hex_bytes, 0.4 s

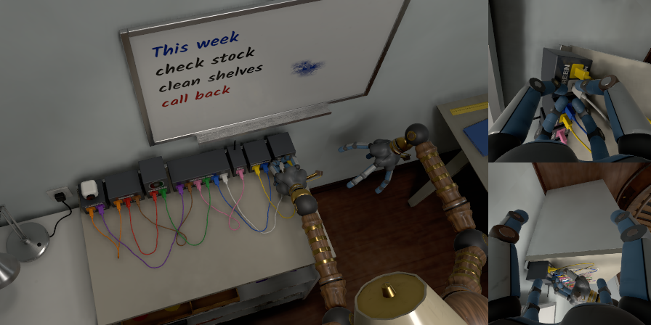R 532 1660 870, -50 86 -6, -52 -36 -77, 195, tips 0 -110 179, 109 0 179, 0 109 179, -109 0 179. L 221 1692 902, -22 49 84, 89 46 -3, 26, tips 0 28 178, 19 0 174, 0 -18 174, -25 -4 177. Base. Camera 1755, 4 88 47, 100 -4 0

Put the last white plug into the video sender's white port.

8008008008008008000008008008008008008008008008008008008008177F57DC800800800D298008048038588008278007A88277D481880D800800800
